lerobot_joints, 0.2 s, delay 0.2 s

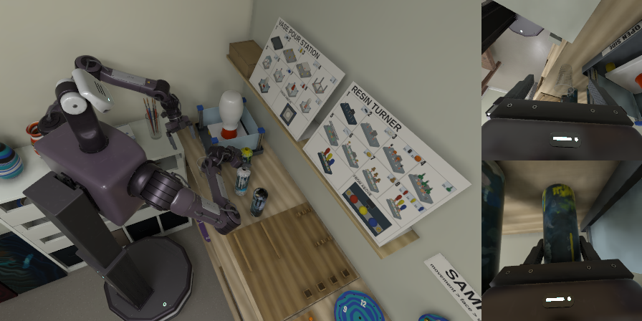R joints 26 36 -56 97 46 -75 42, 598 -266 101, 65 -44 -62, 56 83 0, 65. L joints 101 32 -115 94 -48 30 -123, 481 30 162, -18 -47 -86, 97 -22 -8, 110. Torso joints 825. Base. Camera -219 -591 1174, 58 25 -78, 50 -86 9
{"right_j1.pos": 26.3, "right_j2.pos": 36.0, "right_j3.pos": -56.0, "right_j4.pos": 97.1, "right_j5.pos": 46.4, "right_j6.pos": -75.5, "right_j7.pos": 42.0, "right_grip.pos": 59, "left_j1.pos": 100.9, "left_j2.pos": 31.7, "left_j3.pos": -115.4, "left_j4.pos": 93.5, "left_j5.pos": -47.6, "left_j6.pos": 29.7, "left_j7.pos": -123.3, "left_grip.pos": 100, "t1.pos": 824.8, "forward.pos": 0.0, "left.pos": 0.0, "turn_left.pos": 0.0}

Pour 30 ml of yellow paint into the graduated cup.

{"right_j1.pos": 27.3, "right_j2.pos": 36.9, "right_j3.pos": -56.1, "right_j4.pos": 99.0, "right_j5.pos": 46.8, "right_j6.pos": -77.3, "right_j7.pos": 41.2, "right_grip.pos": 50, "left_j1.pos": 100.9, "left_j2.pos": 31.7, "left_j3.pos": -115.3, "left_j4.pos": 93.6, "left_j5.pos": -47.6, "left_j6.pos": 29.7, "left_j7.pos": -123.3, "left_grip.pos": 100, "t1.pos": 824.9, "forward.pos": -0.1, "left.pos": 0.0, "turn_left.pos": 0.0}
